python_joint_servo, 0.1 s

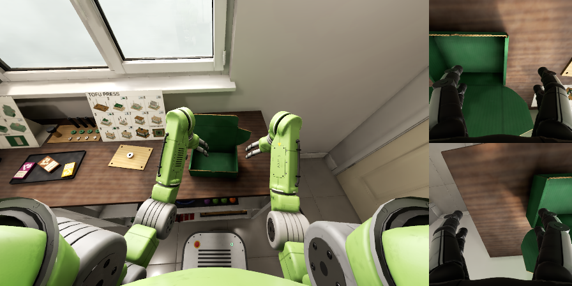R joints 5 -29 79 71 124 143 32, 475 -232 166, 18 -1 -98, 6 100 0, 126, tips 18 -74 146, 18 74 146, -18 74 147, -18 -74 147. L joints -13 -15 64 75 114 152 35, 496 107 166, 18 -1 -98, 7 100 1, 126, tips 19 74 147, 18 -74 147, -18 -74 146, -18 74 146. Torso joints 730. Base. Head 0 54. Camera 107 -3 767, 59 0 -81, 0 -100 0
right.servo_j([0.085, -0.515, 1.382, 1.245, 2.160, 2.500, 0.565])
right.gripper.move(0.126)
right.move_thumb(0.018, -0.074, 0.146)
right.move_index(0.018, 0.074, 0.146)
right.move_middle(-0.018, 0.074, 0.147)
right.move_ring(-0.018, -0.074, 0.147)
left.servo_j([-0.231, -0.265, 1.123, 1.316, 1.996, 2.653, 0.609])
left.gripper.move(0.126)
left.move_thumb(0.019, 0.074, 0.147)
left.move_index(0.018, -0.074, 0.147)
left.move_middle(-0.018, -0.074, 0.146)
left.move_ring(-0.018, 0.074, 0.146)
torso.move(0.730)
base.move(0.000, 0.000, 0.000)
head.move(-0.001, 0.943)

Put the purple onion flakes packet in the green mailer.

right.servo_j([0.073, -0.521, 1.387, 1.250, 2.151, 2.504, 0.570])
left.servo_j([-0.221, -0.273, 1.125, 1.323, 2.002, 2.652, 0.603])
left.move_thumb(0.019, 0.073, 0.147)
left.move_middle(-0.018, -0.074, 0.147)
left.move_ring(-0.018, 0.074, 0.147)
base.move(-0.004, 0.017, -0.010)
